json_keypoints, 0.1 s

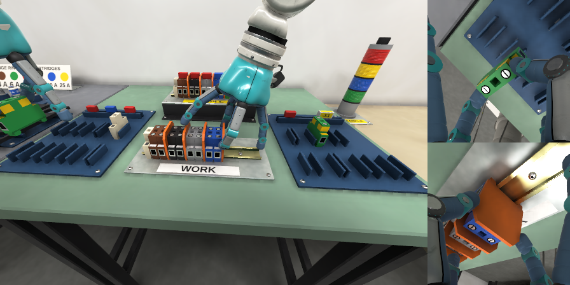R 411 24 49, -2 31 -95, -100 -6 0, 51, tips 0 -33 123, 75 0 122, 0 32 123, -75 0 122. L 359 362 114, -2 30 -95, 100 6 -1, 33, tips 0 22 121, 81 0 120, 0 -24 122, -82 0 119. Base. Head 7 36. Camera 164 12 207, 80 10 -59, 13 -99 0
{"right": {"points": [413.0, -13.2, 163.4, 446.7, 26.0, 49.4, 375.3, 22.1, 49.4], "thumb": [0.0, -32.5, 122.7], "index": [75.3, 0.0, 122.0], "middle": [0.0, 32.3, 122.7], "ring": [-75.1, 0.0, 121.7]}, "left": {"points": [361.6, 326.0, 228.7, 385.0, 363.6, 114.0, 332.3, 360.4, 114.4], "thumb": [0.0, 22.1, 121.3], "index": [80.7, 0.0, 120.2], "middle": [0.0, -24.0, 122.0], "ring": [-81.9, 0.0, 119.2]}, "base": [0.0, 0.0, 0.000], "head": [0.130, 0.628]}

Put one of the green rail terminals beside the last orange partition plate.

{"right": {"points": [412.9, -14.1, 167.3, 439.3, 24.9, 53.4, 383.2, 21.9, 53.3], "thumb": [0.0, -7.5, 111.6], "index": [75.4, 0.0, 122.1], "middle": [0.0, -2.7, 105.7]}, "left": {"points": [361.6, 325.6, 229.2, 377.6, 362.8, 114.6, 339.5, 360.5, 114.9], "thumb": [0.0, -9.8, 99.4], "index": [84.4, 0.0, 117.5], "middle": [0.0, 20.9, 84.0], "ring": [-80.1, 0.0, 120.2]}, "base": [0.2, 0.0, 0.000]}
